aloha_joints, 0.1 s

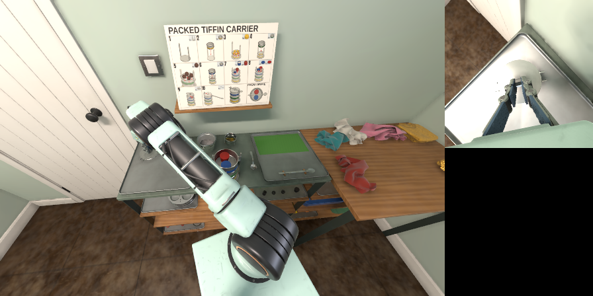R joints -31 66 -17 54 26 50 -36, 683 317 37, 16 18 -97, 73 -68 0, 13. Torso joints 354. Base. Head -20 48. Camera -6 108 689, 63 -23 -74, -34 -94 0
[-0.542, 1.156, -0.288, 0.938, 0.460, 0.881, -0.629, 0.10, 0.354, 0.000, 0.000, 0.000, -0.349, 0.839]

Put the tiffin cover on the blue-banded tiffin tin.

[-0.543, 1.149, -0.288, 0.945, 0.459, 0.880, -0.631, 0.05, 0.354, 0.000, 0.000, 0.000, -0.349, 0.838]
